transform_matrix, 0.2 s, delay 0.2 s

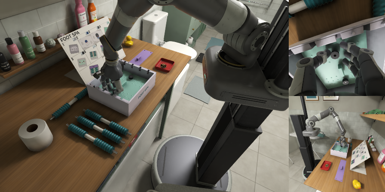R 582 -1 77, 4 -2 -100, 78 -62 4, 40, tips 0 -31 176, 30 17 178, 0 33 178, -30 31 178. Base. Camera 317 683 731, 10 -71 -69, -98 -19 6
matrix: 0.625 0.780 0.036 0.582 0.781 -0.624 -0.016 -0.001 0.010 0.038 -0.999 0.077; gripper: 0.040; thumb: 0.000 -0.031 0.176; index: 0.030 0.017 0.178; middle: 0.000 0.033 0.178; ring: -0.030 0.031 0.178
base: 0.000 0.000 0.000

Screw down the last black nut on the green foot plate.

matrix: 0.625 0.780 0.035 0.608 0.781 -0.624 -0.029 -0.003 -0.001 0.046 -0.999 0.078; gripper: 0.039; thumb: 0.000 -0.029 0.176; index: 0.030 0.016 0.178
